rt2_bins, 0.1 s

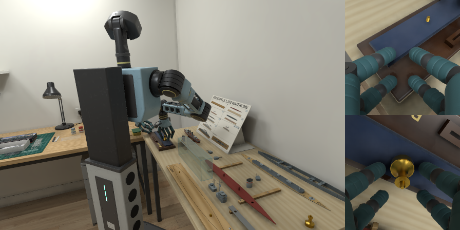R 391 12 44, 12 -3 -99, 21 98 0, 35, tips 19 -26 131, 19 25 131, -19 25 131, -19 -25 131. L 470 200 45, 12 -81 -57, -99 -15 0, 13, tips 19 15 131, 19 -15 131, -19 -14 130, -19 15 131. Base. Camera -670 -658 537, 83 48 -27, 49 -87 -6

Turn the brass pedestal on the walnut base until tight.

0 127 131 128 128 128 173 175 128 128 128 128 128 128 128 128 128 128 128 128 128 128 128 128 128 128 224 128 128 128 128 128 128 128 128 128 128 128 128 128 128 128
